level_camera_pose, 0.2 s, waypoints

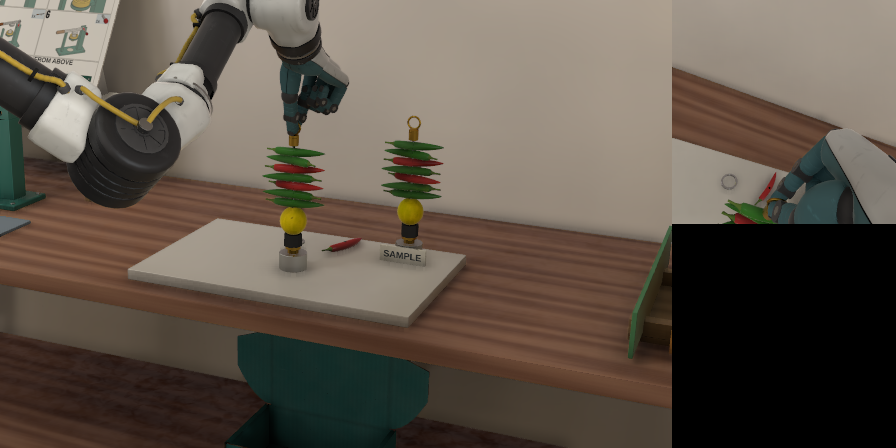R -49 335 1505, -19 97 16, 56 -3 83, 0, tips 15 44 124, 18 52 125, 6 45 63, -10 43 56, -22 42 51. Base. Camera 1380, 1 30 95, 100 -2 0
R488584626481597516556497583000t500500500i500500500m500500500r500500500l500500500 B500500500

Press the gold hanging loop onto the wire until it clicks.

Rt501508497i501492497r500500499l501500501
